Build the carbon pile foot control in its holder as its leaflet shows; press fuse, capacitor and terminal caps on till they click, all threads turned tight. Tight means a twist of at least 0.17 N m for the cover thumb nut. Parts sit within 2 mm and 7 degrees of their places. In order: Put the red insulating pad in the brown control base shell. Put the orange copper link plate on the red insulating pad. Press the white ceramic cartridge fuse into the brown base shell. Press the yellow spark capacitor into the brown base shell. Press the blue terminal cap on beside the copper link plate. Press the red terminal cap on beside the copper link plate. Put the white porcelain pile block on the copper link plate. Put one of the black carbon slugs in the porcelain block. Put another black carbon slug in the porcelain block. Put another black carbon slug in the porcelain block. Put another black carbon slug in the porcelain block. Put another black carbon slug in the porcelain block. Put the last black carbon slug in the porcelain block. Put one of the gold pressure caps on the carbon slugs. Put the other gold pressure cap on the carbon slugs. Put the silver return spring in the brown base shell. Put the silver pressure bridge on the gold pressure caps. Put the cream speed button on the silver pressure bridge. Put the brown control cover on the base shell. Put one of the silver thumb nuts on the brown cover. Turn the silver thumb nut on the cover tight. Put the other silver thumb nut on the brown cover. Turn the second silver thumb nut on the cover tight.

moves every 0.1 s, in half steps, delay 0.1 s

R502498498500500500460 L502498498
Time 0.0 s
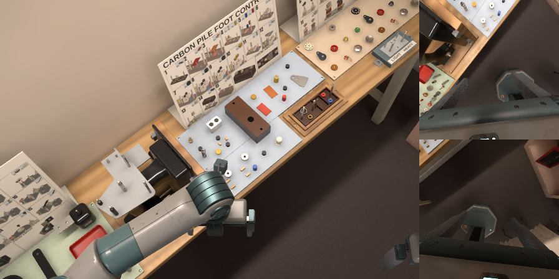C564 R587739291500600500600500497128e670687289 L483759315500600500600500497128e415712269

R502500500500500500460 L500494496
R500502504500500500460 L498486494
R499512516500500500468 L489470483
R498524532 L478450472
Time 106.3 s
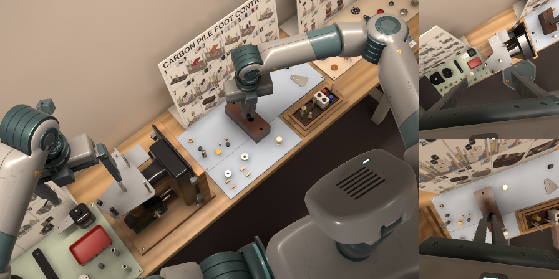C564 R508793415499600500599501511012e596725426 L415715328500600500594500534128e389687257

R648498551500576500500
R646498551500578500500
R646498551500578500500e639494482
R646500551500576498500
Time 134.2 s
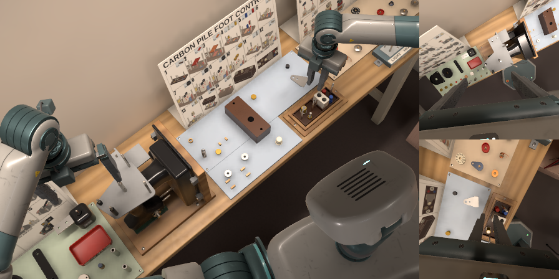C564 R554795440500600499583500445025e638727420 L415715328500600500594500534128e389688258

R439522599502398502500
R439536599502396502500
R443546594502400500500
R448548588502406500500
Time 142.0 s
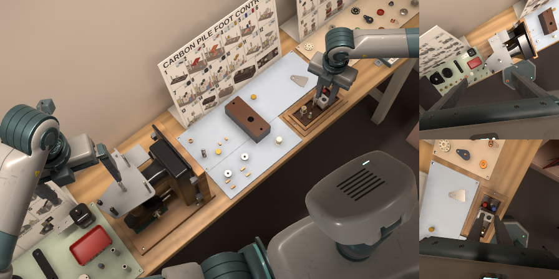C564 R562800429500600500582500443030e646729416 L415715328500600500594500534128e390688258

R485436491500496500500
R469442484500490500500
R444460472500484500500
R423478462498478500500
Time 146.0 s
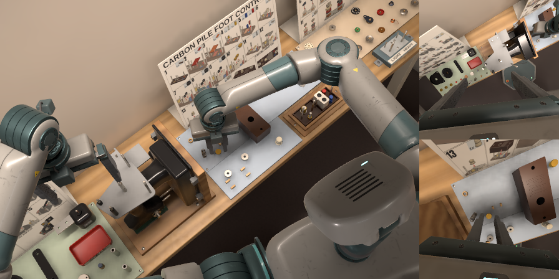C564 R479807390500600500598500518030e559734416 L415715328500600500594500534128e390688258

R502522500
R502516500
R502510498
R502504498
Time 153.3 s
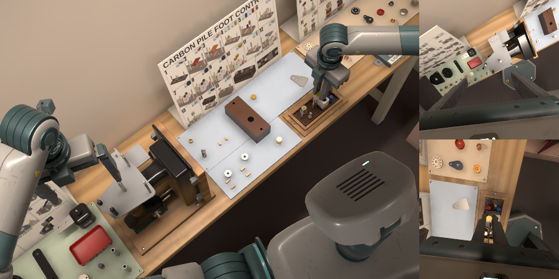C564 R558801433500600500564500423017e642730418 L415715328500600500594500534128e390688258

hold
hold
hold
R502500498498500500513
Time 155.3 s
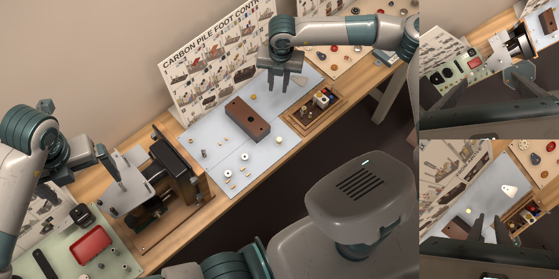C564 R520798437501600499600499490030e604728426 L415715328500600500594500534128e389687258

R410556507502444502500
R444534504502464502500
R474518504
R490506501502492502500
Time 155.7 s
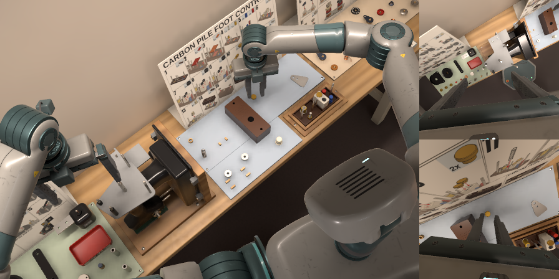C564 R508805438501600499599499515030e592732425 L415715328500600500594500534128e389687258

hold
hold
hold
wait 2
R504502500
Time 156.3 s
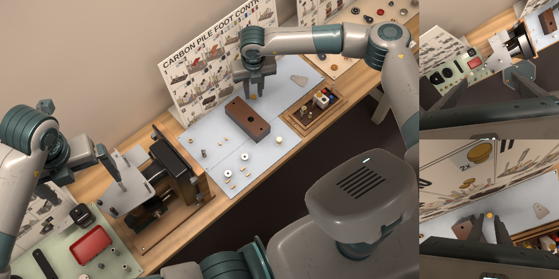C564 R507806438500600500599500517030e591732425 L415715328500600500594500534128e389687258

R504506500
R504516500
R502522500
R502522500
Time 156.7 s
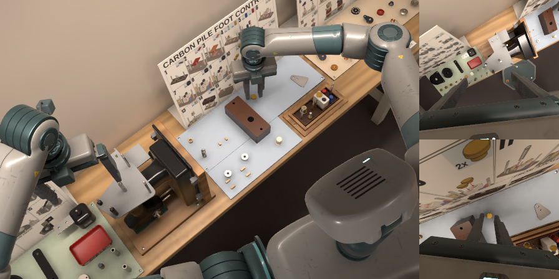C564 R507808438500600500599500517030e591733425 L415715328500600500594500534128e389687258

R502518500
hold
hold
hold
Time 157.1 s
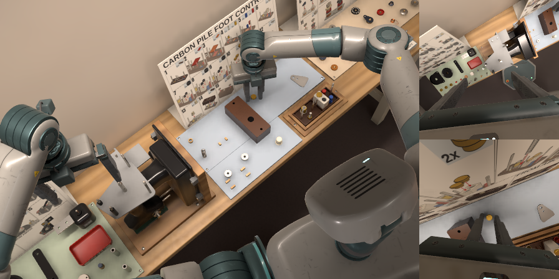C564 R507811438501600500599500517030e591735424 L415715328500600500594500534128e389687258

hold
R502498498
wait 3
R502498500500500502470
hold
hold
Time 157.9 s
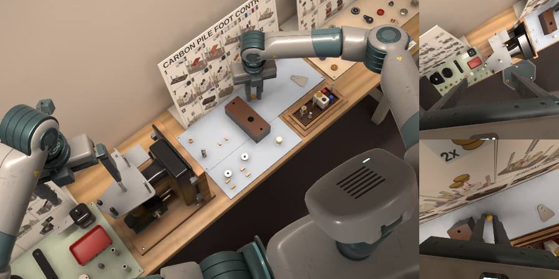C564 R507811438500600500599500517017e591735424 L415715328500600500594500534128e389687258

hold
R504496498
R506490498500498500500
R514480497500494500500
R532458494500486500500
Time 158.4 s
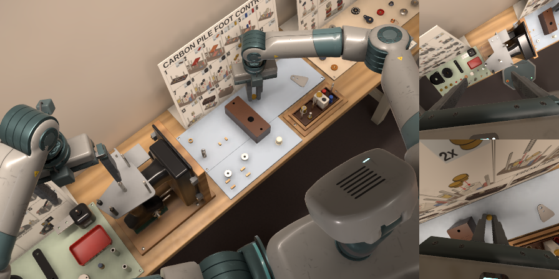C564 R508810438500600500598500518017e592734425 L415715328500600500594500534128e389687258

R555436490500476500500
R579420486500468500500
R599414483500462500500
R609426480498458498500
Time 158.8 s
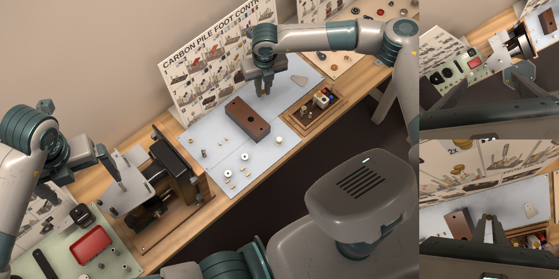C564 R516800437499600501595500531017e599730425 L415715328500600500594500534128e389687258

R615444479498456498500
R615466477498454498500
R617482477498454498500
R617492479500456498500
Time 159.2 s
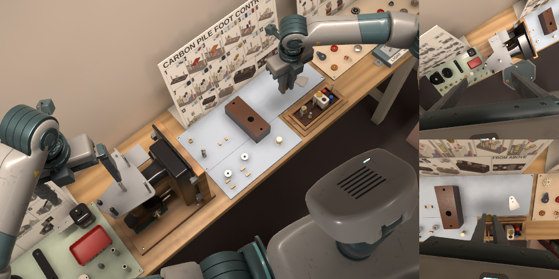C564 R536792433500600500583500556017e621724424 L415715328500600500594500534128e389687258

R617498479500456498500
R611502480500456500500
R605506480498458500500
R585518484498466500500
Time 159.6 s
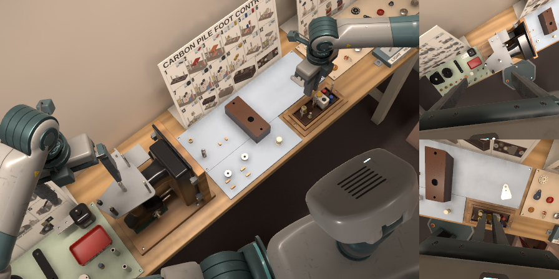C564 R552792431500600501569500572017e635724421 L415715328500600500594500534128e389687258

R563528487498474498500
R539530491500484498500
R520524495
hold
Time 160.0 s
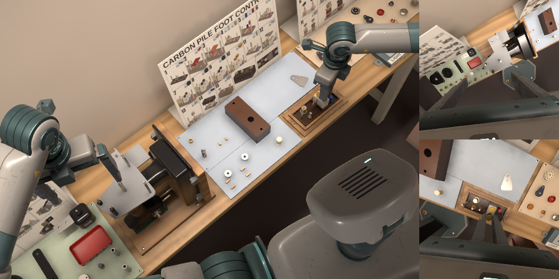C564 R562796429500600500558500582017e646726416 L415715328500600500594500534128e389687258

hold
R502500500
R502500500
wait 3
R502500498
R502504498
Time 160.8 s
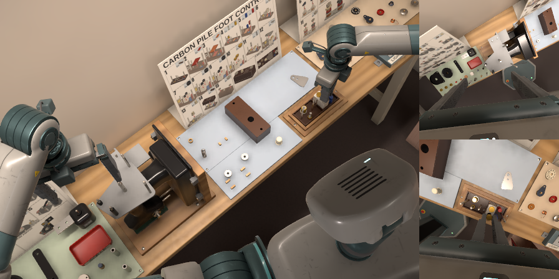C564 R562797429500600500558500582017e646727416 L415715328500600500594500534128e389687258

R502512498
R500518500e500506500
R500516500e500504500
R502512500e500504500
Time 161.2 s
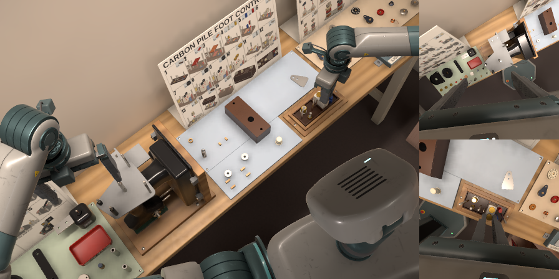C564 R562800429500600500558500582017e646728416 L415715328500600500594500534128e389687257

R502506498e500504500
Re496498502
hold
hold
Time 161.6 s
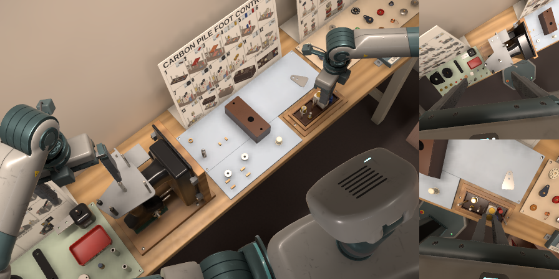C564 R562801429500600500558500582017e646728416 L415715328500600500594500534128e389687257

hold
hold
R502502498
hold
R502504498
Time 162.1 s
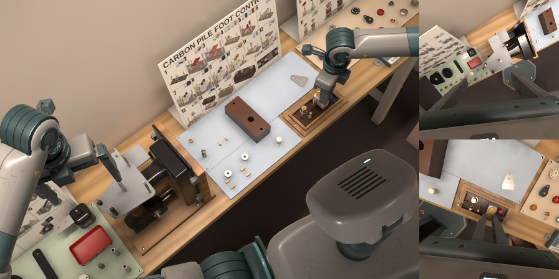C564 R562801429500600500558500582017e646727416 L415715328500600500594500534128e389687258

R502504500
hold
hold
hold
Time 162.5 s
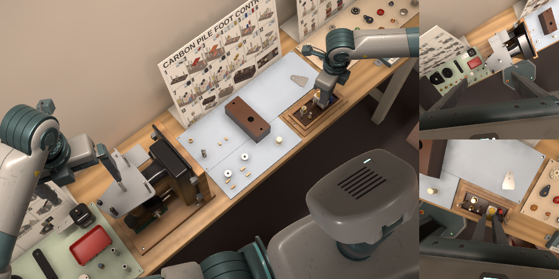C564 R562801429500600500558500582017e646728416 L415715328500600500594500534128e389687258

hold
hold
R502500498500500500510
R502500498500500500509
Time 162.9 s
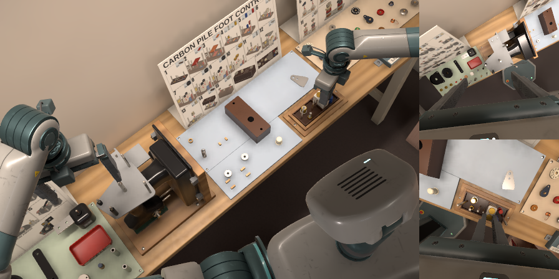C564 R562801429500600500558500582027e646728416 L415715328500600500594500534128e389687258

hold
hold
R502494498
R502484498
R500462498
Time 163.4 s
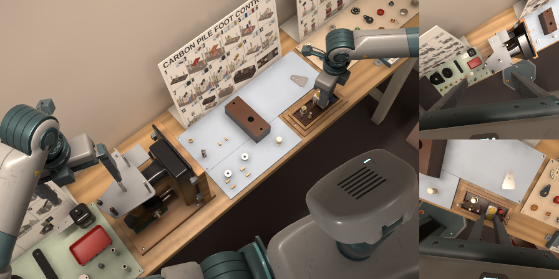C564 R562801429500600500558500582026e646728416 L415715328500600500594500534128e389687258

R496438496
R479428492500506500500
R456440479500512500500
R425460465500520500500
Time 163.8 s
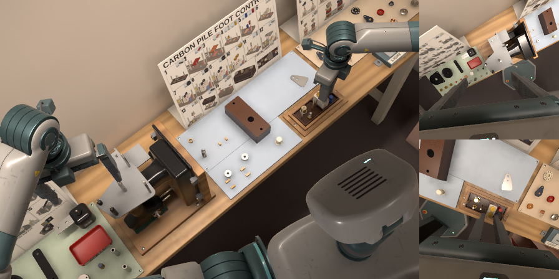C564 R559791427500600500560500580026e644723417 L415715328500600500594500534128e389687258

R398478453500526500500
R380490445500528500500
R371496441500530500500e368496534
R369498440500530500500
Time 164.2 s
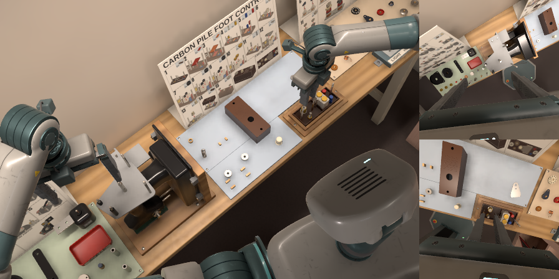C564 R541789420500600500571500570026e626722423 L415715328500600500594500534128e389687258

R369498438500532502500
R367498438500532502500
R367500438500532502500
R367504440500530502500
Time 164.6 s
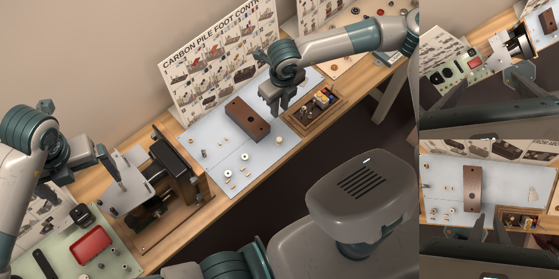C564 R520789410501600500583500556026e603722426 L415715328500600500594500534128e389687258

R367510440500530502500
R367516440500530502500
R367520438500532502500
R367522438500532502500
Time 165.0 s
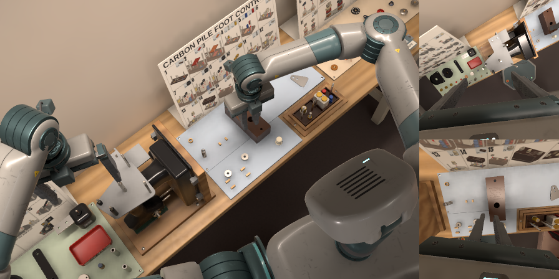C564 R498791401501600500591499541026e579724423 L415715328500600500594500534128e389687258

R367524438500532502500
R373524441500530502500
R384522444500528502500
R407518457500524502500
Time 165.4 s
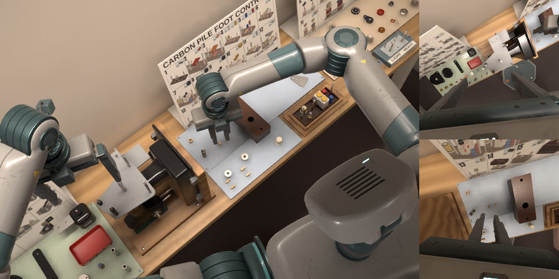C564 R477795391501600499597499525026e558727416 L415715328500600500594500534128e389687258

R437512469502516502500
R465506483502510502500
hold
R496498498500502502500
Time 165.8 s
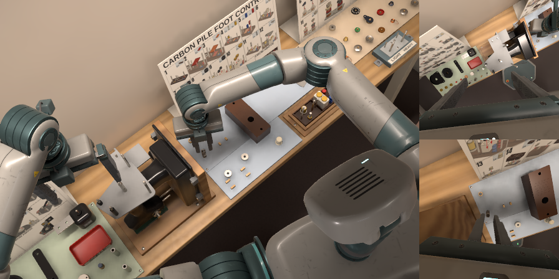C564 R468797388501600500598499517026e549728412 L415715328500600500594500534128e389687258

hold
R502498500
hold
hold
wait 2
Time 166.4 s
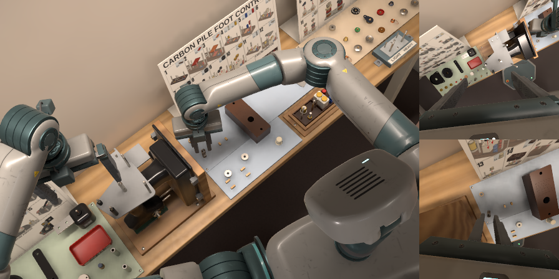C564 R468797388500600500598500517026e549728412 L415715328500600500594500534128e389687258

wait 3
R504502498
R502510498
R502524500
R502534500
R502534500
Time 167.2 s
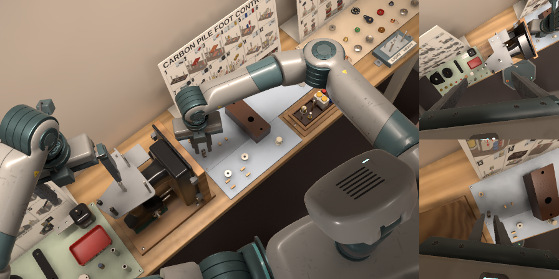C564 R468800388500600500598500517026e549730412 L415715328500600500594500534128e389687258

R502526498
R502514498
hold
hold
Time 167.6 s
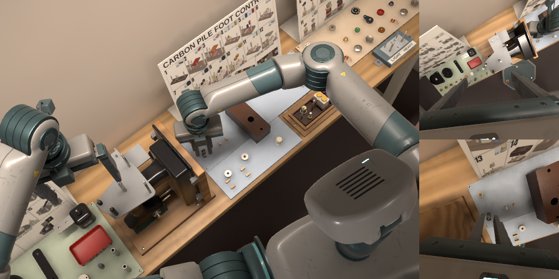C564 R468804388500600500598500517026e549732412 L415715328500600500594500534128e389687258

hold
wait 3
R502498500500500500474
hold
hold
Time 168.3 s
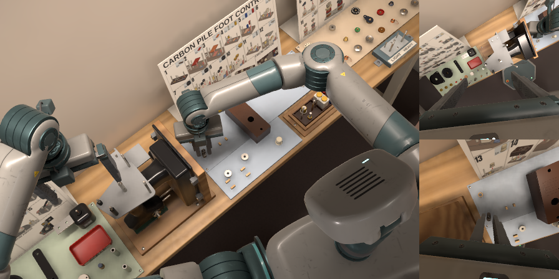C564 R468804388500600500598500517012e549732412 L415715328500600500594500534128e389687258

R502498498
R502494498
R502486498
R504466500
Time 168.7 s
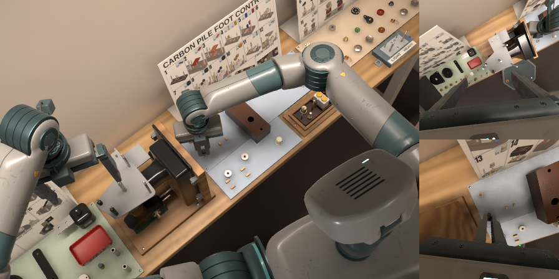C564 R468804388500600500598500517011e549732412 L415715328500600500594500534128e389687258

R506442500500502502500
R518420505500506500500
R537406513500514500500
R564406527500524498500
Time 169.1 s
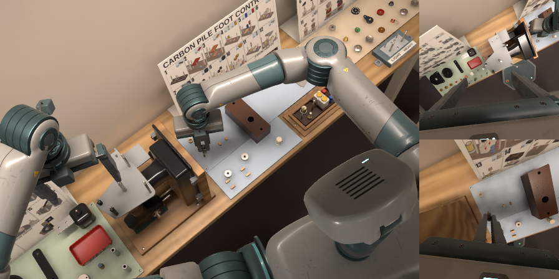C564 R470793389500600500599500514011e552725413 L415715328500600500594500534128e389687258

R589416538500532500500
R610438548500538498500
R620460551500542500500
R626482553498542498500
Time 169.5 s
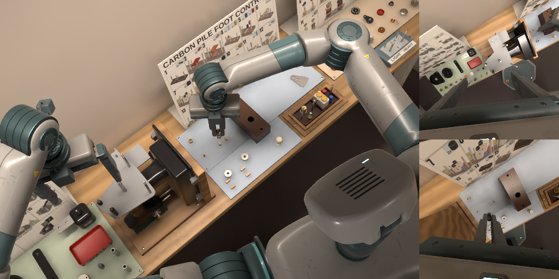C564 R483782394499600500600501498011e562720418 L415715328500600500594500534128e389687258

R628492555500542498500
R628496555500542498500
R628498555500544498500
R630498552500544500500
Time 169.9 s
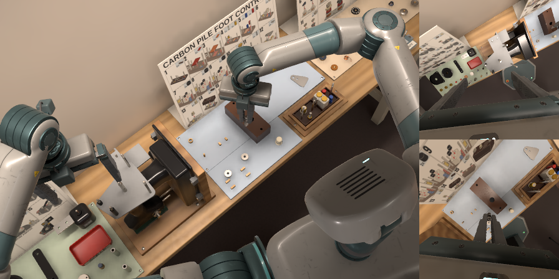C564 R506781405500600500596500471011e588719425 L415715328500600500594500534128e389687258

R630500552500544500500e637500508
R628500553500542500500e634496500
R628500555498542498500
R628500555498542498500
